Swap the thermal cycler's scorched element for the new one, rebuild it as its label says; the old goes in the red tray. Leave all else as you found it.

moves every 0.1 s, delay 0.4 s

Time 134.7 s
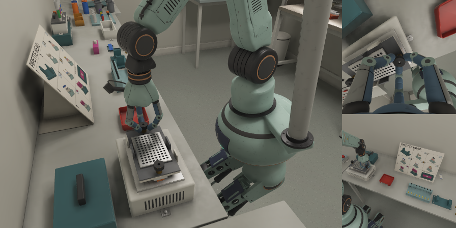C535 R482615397500600500564500577021t500482645i517510646m484509646e539498436

R500499500500483500500i485490492m515494492
R500499500500481500500
R500500500500481500500i486489492m516494492
R500499500500480500500t500511495
R500499500500477500500i486489491m517494491
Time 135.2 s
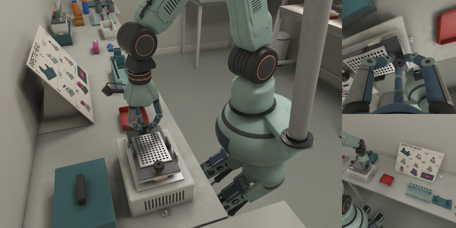C535 R482615397500600500545500589020t500483645i516511646m484508646e539498436

R500500500500471500500
R500499500500465500500i485488491m518493491
R500499500500457500500t500512494m518493490
R500499499500449500500i485488490m519493490
R500499499501445500500t500513493i484487489m520492489
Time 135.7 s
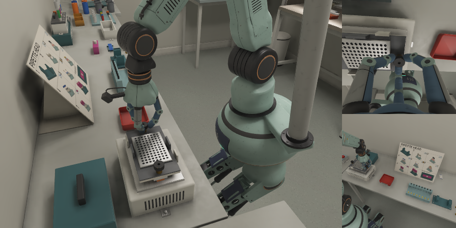C535 R482615397500600500503500600020t500483645i515510646m484508646e539498436

R500499499501444500500t500514493i483487489m521491488
R500499499500445500500
R499499500500445500500
R499499499500444500500
R500499499500444500500
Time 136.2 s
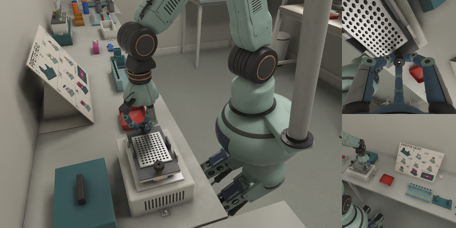C535 R482615397500600500421500561020t500483645i515510645m484509646e539498436

R500499499500444500500
R500499499501444500500
R500499499501445500500
R500499499500445500500
R500499499500444500500
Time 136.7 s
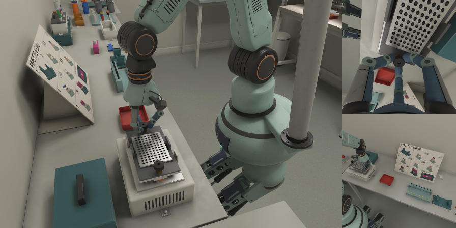C535 R482615397500600500407500462020t500483645i515510645m484508646e539498436

R500499499501444500500
R500499499501443500500
R500499499500445500500
R500499499500444500500
R501499499500444500500
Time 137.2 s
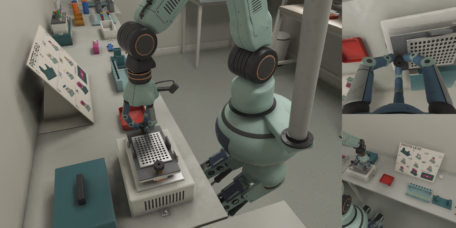C535 R482615397500600500476500403020t500482645i515509645m484508646e539498436

R501499499501445500500
R500499500501444500500
R500499500500444500500
R500499500500445500500
R500499500500450500500
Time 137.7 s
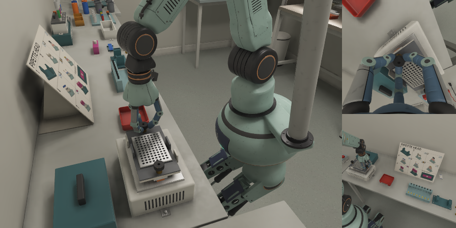C535 R482614397500600500579500438020t500482646i516509645m485508645e539498436

R500499500500458500500
R500499500500475500500
R500499500500491500500
hold
hold
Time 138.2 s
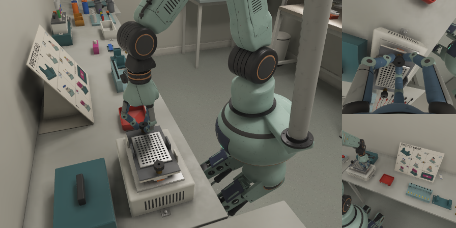C535 R482614397500600500596500528020t500482646i516509646m485508645e539498436

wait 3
R500498500
hold
hold
R500499500500501500500t500511495i487490492m515493492
R500499500500503500500t500504499i495496498m505498498
R500498500500512500500t500499500i501501500m499500500
R500499500500524500500t500497500i502502500m497502500
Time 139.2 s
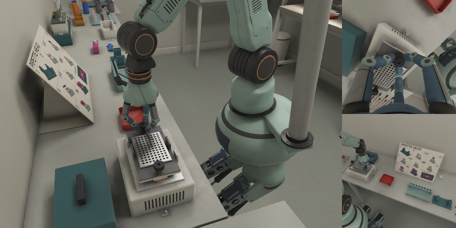C535 R482614397500600500593500536020t500482646i516509646m485508645e539498436

R500499500500538500500t500495499i503502499m496502499
R500500500500549500500m497502500
R500500500500555500500t500497500i502501500m497502500
R500500500500556500500t500498501i502502501m498502501
R500500500500556500500m498501501
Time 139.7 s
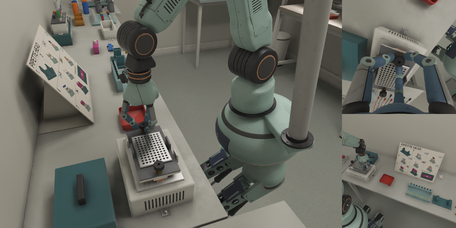C535 R482614397500600500600500501027t500479646i519510646m482510646e540498436

R500500500500555500500t500499501i502501501m498501501
R500500500499555500500
R500500500499555500500
R500500500500556500500
R500500500500555500500
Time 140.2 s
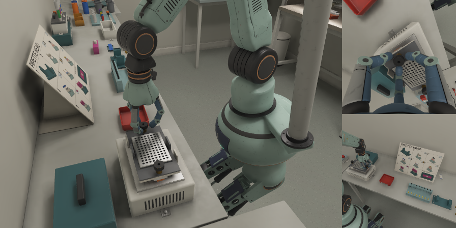C535 R482614397500600500551500414034t500475646i522513646m478512646e540498436

R500500500500555500500
R500500500499556500500
R500500500499556500500
R500500500500556500500
R500500500500555500500
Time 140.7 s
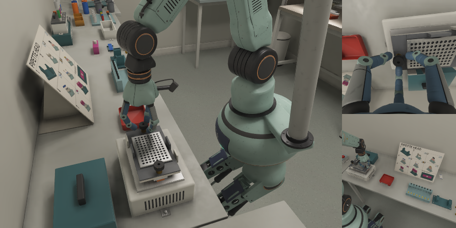C535 R482614397500600500451500413035t500475647i522512647m478513647e540498436

R500500500499555500500
R500500500499555500500
R500500500500556500500
R500500500500556500500
R500500500500556500500
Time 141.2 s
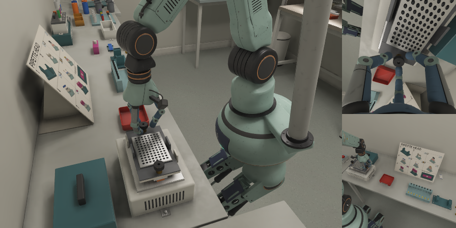C535 R482614397500600500400500498035t500475647i522512647m478513647e540498436

R500500500500555500500
R500500500500556500500
R500500500500556501500
R500500500500555501500
R500500500499555500500
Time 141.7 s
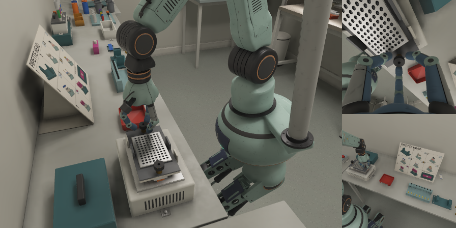C535 R482614397500600500449500586035t500475647i522512647m478513647e539498436

R500500500499552500500
R500500500500540500500
R500500500500525500500
R500500500500511500500
R500500500500503500500
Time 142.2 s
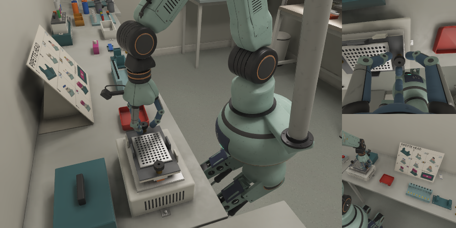C535 R482614397500600500538500592035t500475647i522512647m478513647e539498436

hold
hold
hold
hold
R500501500
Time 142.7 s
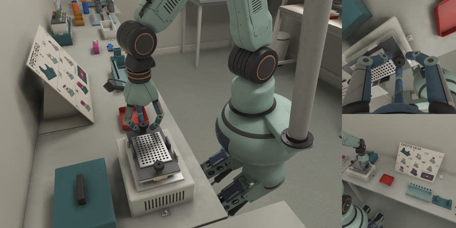C535 R482614397500600500566500575035t500475647i522512647m478513647e540498436

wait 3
R501500500t500505500i495498500m505498500
R501500500500499500500
Rt500505500i495498500m505497500
R500500501500499500500t500505500i495497500m505497500
R500500500500498500500t500501499i498499499m501499499
R500500500500498500500t500504498i495497497m505497497
R500501500500495500500t500507496i491494495m509495495
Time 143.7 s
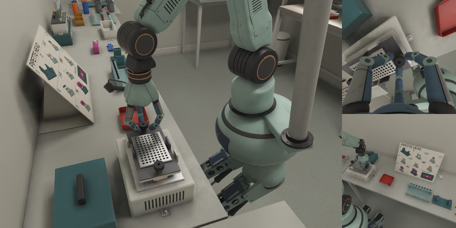C535 R482614397500600500565500576027t500479647i519511647m482511647e540498436

R500500500500489500500t500508497i490494495
R500499500500480500500
R500500500500470500500t500507497i491494495m509495496
R500500500501459500500i491493495
R500499500501449500500t500507497m510495495
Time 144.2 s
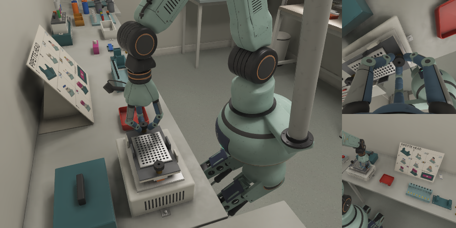C535 R482614397500600500560500580021t500482646i516510646m484509646e539498436

R500499500500445500500t500508497i490492495m511495495
R500499500500445500500t500509496i489491494m513494494
R500499500500445500500t500510495i488490493m514494493
R500500500500444500500
R500499500500444500500
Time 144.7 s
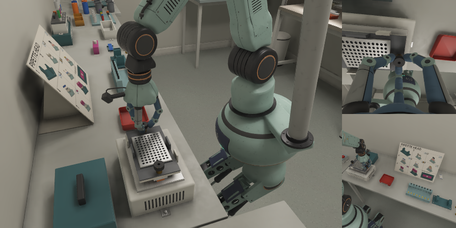C535 R482614397500600500491500600021t500482646i516510646m484508646e539498436

R500499499501445500500
R500499499501445500500
R500499500500445500500
R500499500500444500500
R500499499501444500500
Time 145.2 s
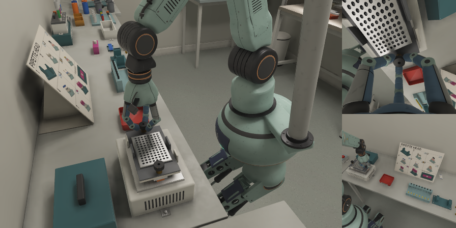C535 R482614398500600500410500543020t500482646i516510646m484509646e540498436

R500499499501444500500
R501499499500444499500
R501499500500444499500
R501499500500445500500
R501499500500445500500
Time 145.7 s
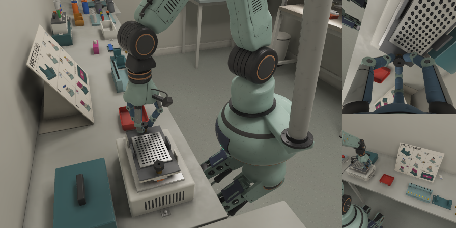C535 R482614397499600500412500452020t500482646i515510646m484509646e540498436

R501499500501445500500
R501499500501444500500
R501499500500445500500
R501499500500444500500
R501499500501444500500
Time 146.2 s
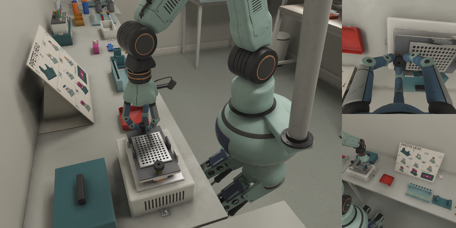C535 R482614397500600500508500400020t500482646i515510646m484508646e540498436

R500499500501445500500
R500499500500444500500
R500499500500445500500
R500499500500449500500
R500499500500468500500
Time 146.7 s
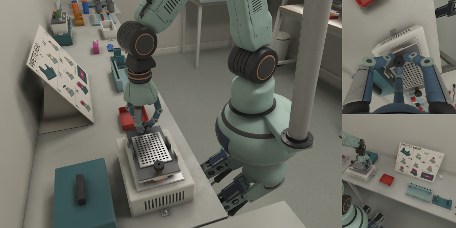C535 R482614397500600500585500448020t500482646i515509646m484508646e540498436

R500499500500489500500
hold
hold
hold
hold
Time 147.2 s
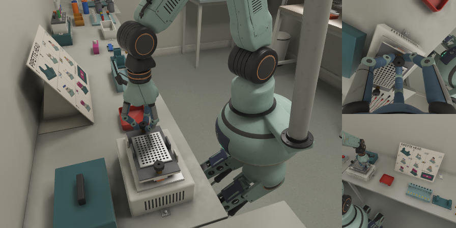C535 R482614397500600500594500534020t500482646i516509646m485508646e540498436

Ri489490493m514495493
R500498500
hold
hold
Rt500508497i491493495m510496495
R500499500500503500500t500503499i497498499m503498499
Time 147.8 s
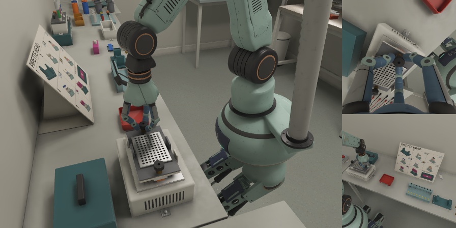C535 R482614397500600500594500535020t500482646i516509646m485509646e540498436

R500499500500512500500t500499500i501500500m499500500
R500499500500524500500t500497500i502501500m497502500
R500499500500539500500t500495500i504502500m496502500
R500499500500550500500
R500500500500555500500i502502500m497502500
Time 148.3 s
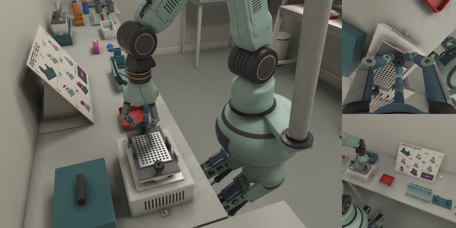C535 R482614397500600500596500528023t500481646i518509646m484510646e540498436

R500501500500555500500t500499500i501502500m497501500
R500500500500555500500t500499500i501502500
R500500500500555500500t500499500
R500500500499556500500t500499500m499501500
R500500500499555500500
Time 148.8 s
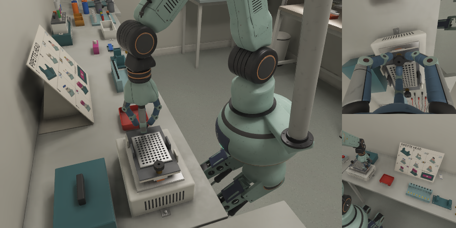C535 R482614397500600500587500451032t500476646i521511646m480512646e540498436

R500500500500555500500
R500500500500556500500
R500500500500556500500
R500500500500555500500
R500500500500555500500
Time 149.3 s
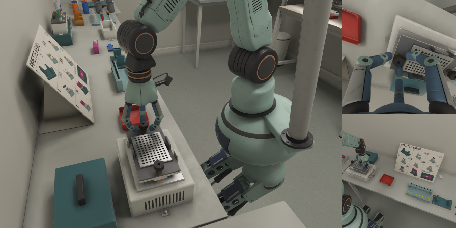C535 R482614397500600500502500400035t500475646i522513646m478513646e540498436

R500500500499555500500
R500500500499556500500
R500500500500556500500
R500500500500555500500
R500500500500556500500
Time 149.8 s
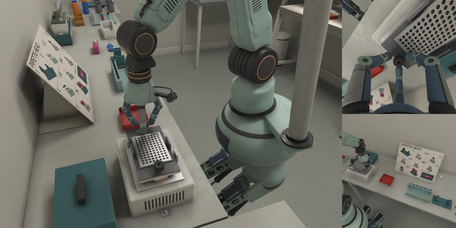C535 R482614397500600500410500457035t500475646i522513646m478513646e540498436

R500500500500555500500
R500500500500555501500
R500500500500556501500
R500500500499556500500
R500500500499555500500
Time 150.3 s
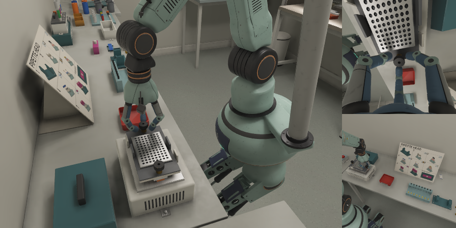C535 R482614397500600500413500549035t500475646i522513646m478513646e540498436

R500500500500555500500
R501500500500556500500
R500500500500553500500
R500500500500539500500
R500500500500524500500
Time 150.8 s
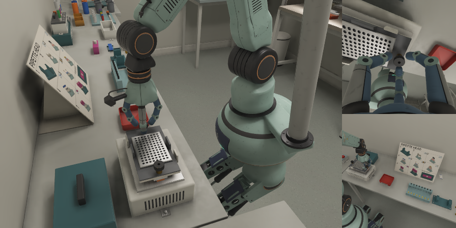C535 R482614397500600500499500600035t500475646i522513646m478513646e540498436

R500500500500511500500
hold
hold
R500500500500500500500
hold
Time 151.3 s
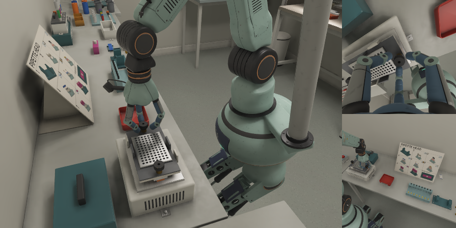C535 R482614397500600500566500575035t500475646i522513646m478513646e540498436

Rt500509500i496497500m508495500
R500501500
R500501500500499500500t500504500i496497500m504498500
R500501500500498500500t500499500i496498500m503498500
Ri496498500m499500500
R500500500500499500500t500503499i497498499m503498499
R500500500500497500500t500508497i491495495m509495495
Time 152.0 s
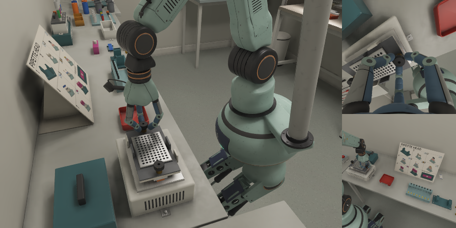C535 R482614397500600500565500576024t500481647i519510647m483510647e539498436

R500500499500492500500t500510496i490494494m511494494
R500500500500485500500m510494495
R500500500500476500500
R500499500500464500500t500507497
R500499500500453500500m510495495
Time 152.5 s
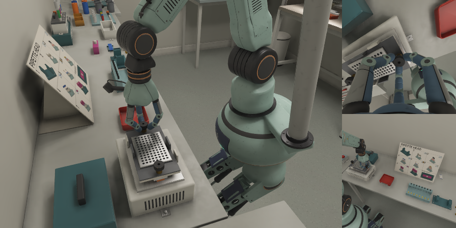C535 R482614397500600500560500580021t500482646i516510646m484509646e539498436

R500500500500446500500t500508497i490493495m511495495
R500500499500444500500t500509496i489492494m513494494
R500499499500444500500t500510495i488491493m514494493
R500499500500445500500t500510495i487491492m515493492
R500500500500445500500
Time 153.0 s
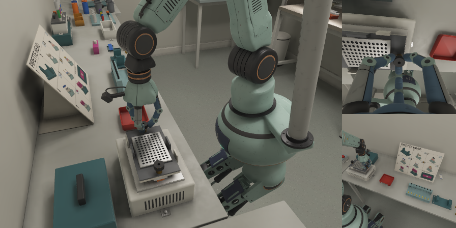C535 R482614397500600500492500600020t500482646i516510646m484508646e539498436

R500499500500444500500i487491493
R500499499500444500500
R500499499500445500500
R500499499500444500500
R500499499500445500500
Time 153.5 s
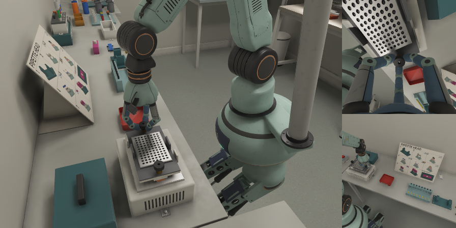C535 R482614397500600500410500543020t500483646i516510646m484509646e540498436

R500499499501445500500
R500499499501444500500
R500499499500444500500
R500499499500444500500t500511495i489491494m517494492
R500499499500444500500
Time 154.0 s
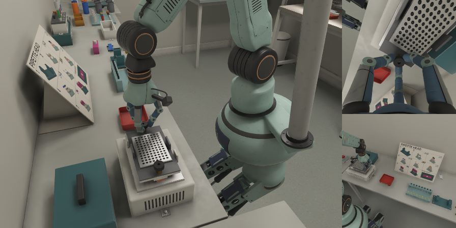C535 R482614397500600500417500444020t500482646i515510646m484509646e539498436

R500499499500444500500
R501499499500445500500
R501499500500444500500
R501499500501444500500
R501499500501445500500
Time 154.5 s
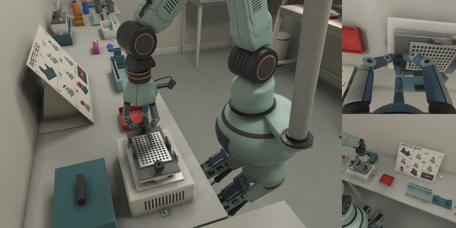C535 R482614397500600500508500400020t500482646i516509646m485509646e540498436

R501499500500445500500
R501499500500444500500m514494493
R501499500500445500500
R500499500501445500500
R500499500501457500500
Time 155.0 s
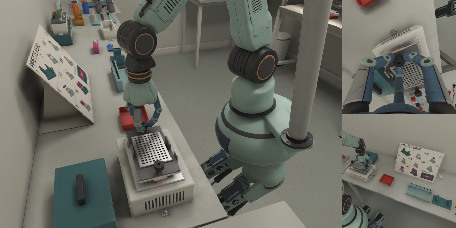C535 R482614397500600500590500457020t500482646i516509646m485509646e540498436

R500499500500480500500
Rt500510496i489494494m512495494
Rt500508497i491495496m510496496
hold
Rt500504499i495497498m505498498
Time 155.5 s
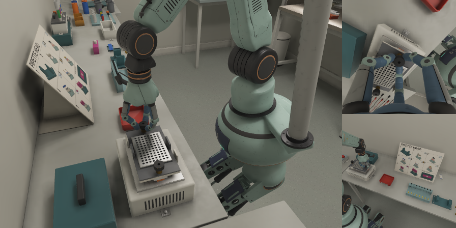C535 R482614397500600500594500535020t500482646i517509646m485509646e540498436

Rt500500499i500499500m500499500
R500500500500507500500t500498500i502501500m498501500
R500500500500518500500t500496499i503502499m497502499
R500500500500531500500t500494500i505503500m495503500
R500500500500545500500i504503500m495503500
R500500500500553500500
R500500500500555500500m498501500
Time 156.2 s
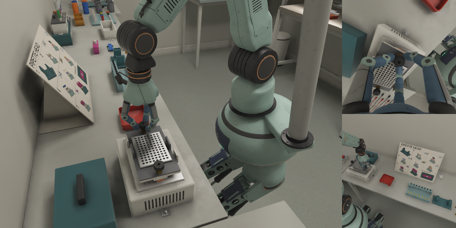C535 R482614397500600500596500528024t500480646i519510647m483510647e540498436

R500500500499556500500m499500500
R500500500499556500500
R500500500500555500500
R500500500500556500500
R500500500500555500500
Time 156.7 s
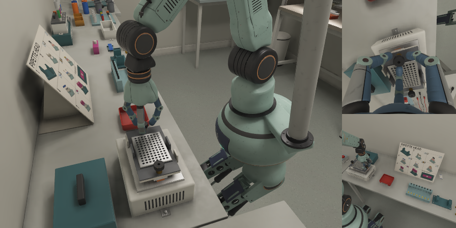C535 R482614397500600500582500442036t500475646i523513647m478513646e540498436

R500500500500556500500
R500500500500555500500
R500500500500555500500
R500500500499556500500
R500500500499555500500
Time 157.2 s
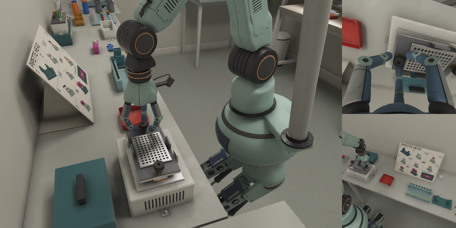C535 R482614397500600500491500400036t500475646i523513647m478513646e540498436

R500500500500555500500
R500500500500556500500
R500500500500556500500
R500500500500555500500
R500500500500556501500
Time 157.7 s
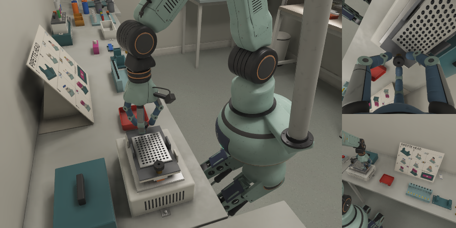C535 R482614397500600500405500467036t500475646i523513647m478513646e540498436

R500500500499556501500
R500500500499555500500
R500500500500556500500
R500500500500556500500
R500500500500555500500
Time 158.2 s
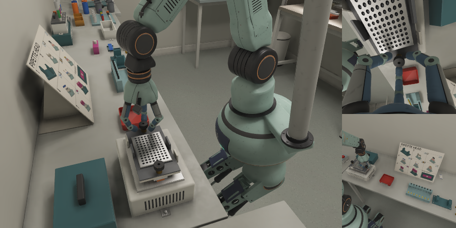C535 R482614397500600500418500557036t500475646i523513647m478513646e540498436

R500500500500555500500
R500500500500556500500
R500500500500547501500
R500500500500532501500
R500500500500517500500
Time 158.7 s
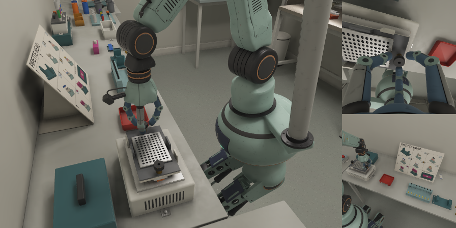C535 R482614397500600500509500600036t500475646i523513647m478513646e540498436

R500500500
R500500500500501500500
hold
hold
hold
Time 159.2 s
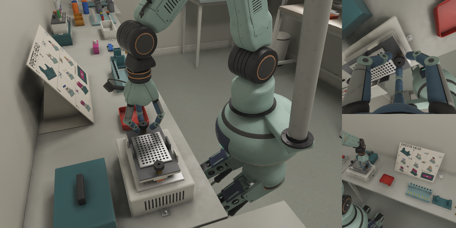C535 R482614397500600500566500575036t500475646i523513647m478513646e540498436

hold
R500501500
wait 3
R500498500t500509500i491495500m508495500
R501497500500499500500t500503499i496498498m504498498
R501497500t500503500i497498500m503498500
R500499500500499500500t500504500i498499500m503498500
R499500500500499500500t500503501i501501501m502499501
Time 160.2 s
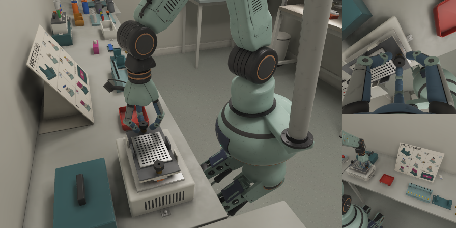C535 R482614397500600500566500575035t500475646i523513647m478513646e540498436

R500500500500498500500t500499500m503498500
R500500500500494500500t500502498i496497498m503498498
R500500500500489500500t500506497i491495496m507496496
R500500500500480500500t500505498i493496497m505497497
R500500500500471500500t500505498i494496497m506497497
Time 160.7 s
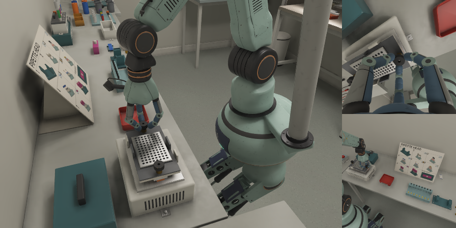C535 R482613397500600500564500577024t500481647i518511647m483510647e540498436

R500500500500459500500t500506498i493494497m508497497
R500500500500449500500i492494496m509496496
R500500500500445500500t500507498
R500500500500445500500t500507497i490493495m511495495
R500500500501444500500t500508496i489492494m512494494
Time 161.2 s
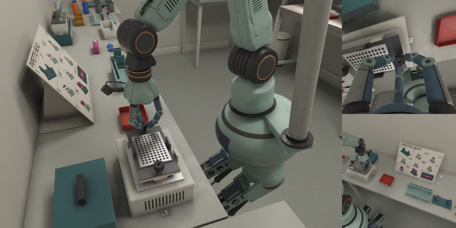C535 R482613397500600500531500595021t500482646i516511646m484508646e540498436

R500500500501444500500t500509496i488491494m513494494
R500500499500444499500i489491494m513494493
R500500499500445499500
R500500499500444500500
R500500499500445500500
